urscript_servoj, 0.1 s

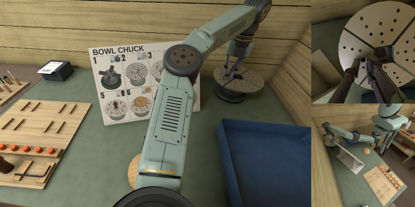R joints 7 109 90 48 75 103 -36, 780 -351 973, 0 0 -100, -35 -94 0, 16. Torso joints 598. Base. Head -2 45. Camera 237 -3 1330, 71 -2 -71, -3 -100 0
servoj([0.1303, 1.9017, 1.5793, 0.8312, 1.3175, 1.7899, -0.6254])
rq_move(221)
set_torso([0.598])
set_base([0.000, 0.000, 0.0000])
set_head([-0.0345, 0.7846])

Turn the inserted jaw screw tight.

servoj([0.1402, 1.9123, 1.6073, 0.8199, 1.2917, 1.7799, -1.1425])
set_head([-0.0367, 0.7859])
